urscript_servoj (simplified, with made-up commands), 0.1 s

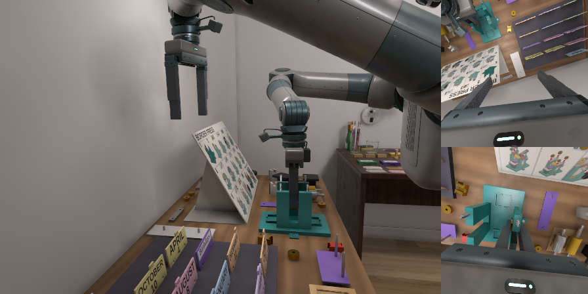R joints 99 15 -107 128 -92 73 -79, 401 -8 54, 0 0 -100, 19 -98 0, 20. L joints 118 30 -99 86 -66 97 -124, 633 166 328, 0 0 -100, 0 100 0, 128. Torso joints 662. Camera 281 793 363, 39 -90 -17, -92 -39 -3
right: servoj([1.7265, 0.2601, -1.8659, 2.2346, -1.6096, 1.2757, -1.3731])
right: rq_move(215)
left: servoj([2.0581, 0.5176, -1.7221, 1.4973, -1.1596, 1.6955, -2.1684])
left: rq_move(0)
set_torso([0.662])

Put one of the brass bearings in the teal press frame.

right: servoj([1.7213, 0.2593, -1.8699, 2.2355, -1.6186, 1.2741, -1.3703])
right: rq_move(255)
